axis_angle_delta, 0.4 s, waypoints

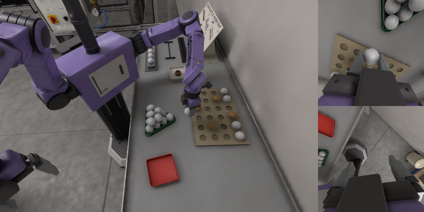R 407 -421 1225, 0 0 -100, 0 -100 0, 94. L 497 155 1002, 1 0 -100, -84 54 -1, 41. Base. Camera 704 -244 1623, -44 41 -80, 74 67 -7

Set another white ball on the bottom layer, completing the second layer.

right position: 0.0 0.0 0.0
left position: -9.2 -5.5 0.0; rotation: 0.03 0.06 -1.00 11.5; gripper: 3.1
base: 0.0 0.0 0.0
